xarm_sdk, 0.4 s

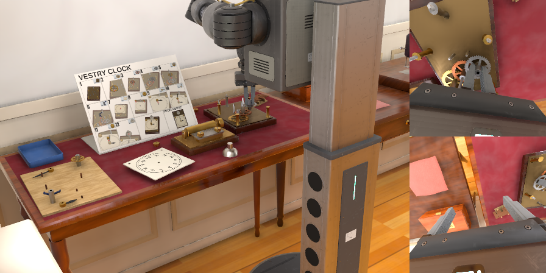R 412 -336 228, 0 0 -100, 0 100 0, 110. L 449 -80 78, 0 0 -100, -50 -87 0, 14. Base. Camera -1063 1053 738, 79 -48 -39, -54 -84 -5
right.set_servo_cartesian([412.1, -336.1, 227.6, -180.0, -0.1, 180.0])
right.set_gripper_position(850)
left.set_servo_cartesian([448.7, -80.5, 78.4, 179.8, -0.1, -29.8])
left.set_gripper_position(107)
base.move(0.0, 0.0, 0.0)

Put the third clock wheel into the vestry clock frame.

right.set_servo_cartesian([412.1, -336.0, 227.6, -180.0, -0.1, 180.0])
left.set_servo_cartesian([448.8, -80.6, 68.5, 179.8, -0.1, -29.9])
left.set_gripper_position(0)
